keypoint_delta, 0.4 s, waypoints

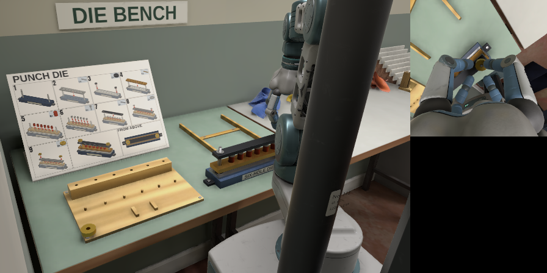R 240 387 890, 0 100 0, 58 0 -82, 38, tips 0 -28 157, 28 0 157, 0 28 158, -28 0 157. Base. Camera 514, 2 44 90, 100 -4 0

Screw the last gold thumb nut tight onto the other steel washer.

R419485441475500473526500529t500500500i499500500m500500500r500500500
